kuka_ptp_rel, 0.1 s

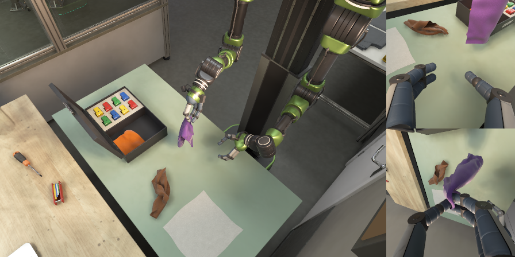R joints -24 -3 123 -14 -57 -157, 541 -43 1177, 40 18 -90, -91 -4 -41, 0, tips 0 -6 144, 12 7 145, -12 7 145. L joints 8 -11 98 59 -94 26, 464 101 1001, 55 -48 -68, -63 -77 3, 54, tips 0 36 145, 12 -35 147, -12 -35 147. Torso joints 841. Base. Camera 994 427 2084, -39 -39 -83, -74 68 3

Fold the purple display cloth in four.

L: PTP_REL {A1 -0.01, A2 1.40, A3 -1.22, A4 1.31, A5 -0.63, A6 4.35}
L: GRIP(51.2)
L: SET_thumb({thumb_x 0.0, thumb_y -1.8, thumb_z 0.1})
L: SET_middle({middle_x 0.0, middle_y 1.1, middle_z 0.0})
